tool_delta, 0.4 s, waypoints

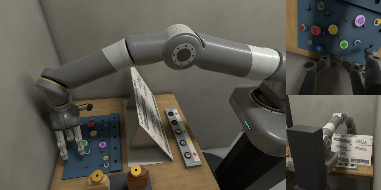R -284 571 403, -6 100 2, 37 4 -93, 0, tips 0 -11 176, 30 101 174, 0 10 178, -30 99 175. Base. Camera 1451, 3 64 77, 100 -4 0

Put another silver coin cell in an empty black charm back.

R510497478500500499500t500506497i500495502m500490496r500499500 B500500500
